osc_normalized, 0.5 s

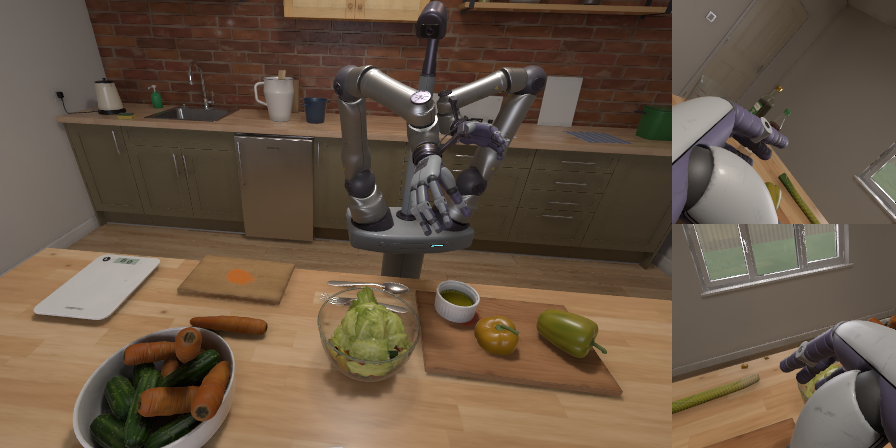R 576 -94 1127, 58 43 -69, 70 -70 15, 106, tips 16 -12 136, 28 115 137, 5 116 138, -18 116 134. L 290 58 1202, 84 -51 -16, -53 -84 -10, 106, tips 17 12 136, 28 -115 137, 5 -116 138, -18 -116 134. Camera 1164 -382 1436, -87 7 -48, 6 100 3

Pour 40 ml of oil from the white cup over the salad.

[-0.160, -0.045, -0.255, 0.054, 0.277, -0.202, -1.00, 0.000, 0.000, 0.000, 0.000, 0.000, 0.000, 0.000, 0.000, 0.000, 0.000, 0.000, 0.000, 0.000, 0.000, 0.000, 0.000, 0.000, 0.000, -1.00, 0.000, 0.000, 0.000, 0.000, 0.000, 0.000, 0.000, 0.000, 0.000, 0.000, 0.000, 0.000]
